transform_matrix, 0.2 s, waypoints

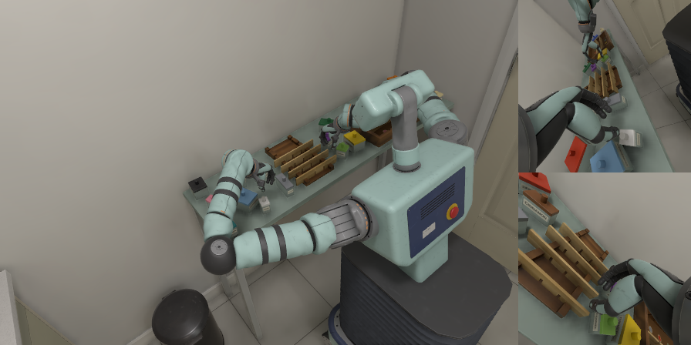R 473 -88 103, 0 0 -100, 100 -1 0, 26, tips 13 20 104, 20 59 105, 5 59 105. L 426 238 142, 0 0 -100, -36 93 0, 26, tips 12 -20 105, 20 -59 105, 5 -58 106. Base. Camera -304 648 978, 65 -35 -68, -57 -81 -13
right matrix: 0.009 1.000 0.004 0.473 1.000 -0.009 -0.003 -0.088 -0.003 0.004 -1.000 0.103; gripper: 0.026; thumb: 0.013 0.020 0.104; index: 0.020 0.059 0.105; middle: 0.005 0.059 0.105
left matrix: -0.932 -0.362 -0.003 0.426 -0.362 0.932 -0.004 0.238 0.004 -0.002 -1.000 0.142; gripper: 0.026; thumb: 0.012 -0.020 0.105; index: 0.020 -0.059 0.105; middle: 0.005 -0.058 0.106
base: 0.000 0.000 0.000

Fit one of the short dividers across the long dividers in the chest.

right matrix: 0.048 0.998 0.045 0.466 0.998 -0.049 0.028 -0.045 0.030 0.044 -0.999 0.095; gripper: 0.027; thumb: 0.012 0.019 0.104
left matrix: -0.932 -0.362 0.001 0.426 -0.362 0.932 0.006 0.238 -0.003 0.005 -1.000 0.142; gripper: 0.025; middle: 0.005 -0.057 0.106
base: 0.000 0.001 -0.001
